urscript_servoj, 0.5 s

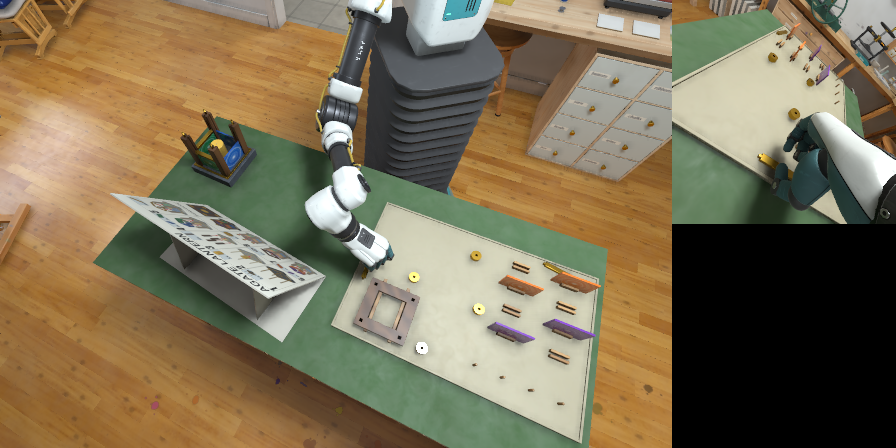R joints 27 26 86 56 -89 -52, 520 -312 41, 0 0 -100, 57 82 0, 8, tips 17 30 106, 18 63 108, 6 44 74, -10 41 66, -21 39 60. Torso joints 352. Base. Camera 826 -431 823, -47 6 -88, 19 98 -4
servoj([0.4642, 0.4586, 1.4933, 0.9786, -1.5518, -0.9121])
rq_move(233)
set_thumb([0.017, 0.030, 0.106])
set_index([0.018, 0.063, 0.108])
set_middle([0.006, 0.044, 0.074])
set_ring([-0.010, 0.041, 0.066])
set_little([-0.021, 0.039, 0.060])
set_torso([0.352])
set_base([0.000, 0.000, 0.0000])

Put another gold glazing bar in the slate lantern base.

servoj([0.4587, 0.4456, 1.4648, 0.9635, -1.5278, -0.9374])
set_index([0.017, 0.063, 0.108])
set_ring([-0.010, 0.041, 0.065])
set_little([-0.022, 0.039, 0.059])
set_base([0.000, 0.000, 0.0004])
